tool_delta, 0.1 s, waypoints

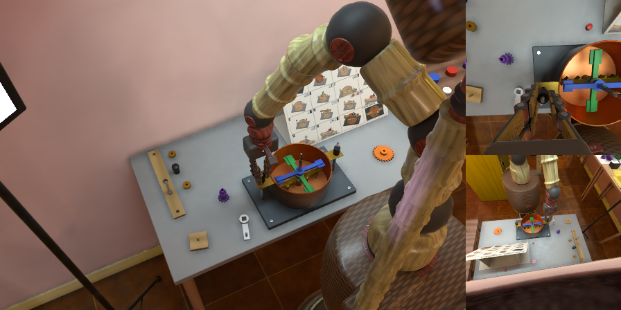R 14 1104 767, 0 100 -1, 92 0 40, 19. Camera 2067, -5 79 61, 100 7 0

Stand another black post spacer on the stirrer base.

R501500514500501501495
